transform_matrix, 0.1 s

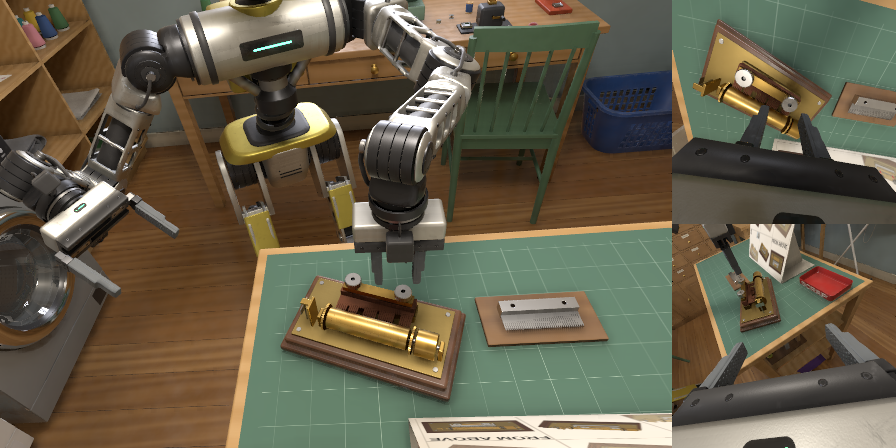R 396 -303 978, 63 59 -50, 69 -73 0, 110. L 556 31 940, 0 0 -100, 39 92 0, 42. Base. Camera 891 -141 1413, -69 19 -70, 35 93 -10
right matrix: 0.363 0.686 0.630 0.396 0.346 -0.727 0.593 -0.303 0.865 0.003 -0.501 0.978; gripper: 0.110
left matrix: -0.919 0.394 -0.001 0.556 0.394 0.919 0.001 0.031 0.002 0.000 -1.000 0.940; gripper: 0.042
base: 0.000 0.000 0.000

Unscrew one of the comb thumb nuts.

left matrix: -0.897 0.442 -0.001 0.556 0.442 0.897 0.001 0.034 0.002 0.000 -1.000 0.935
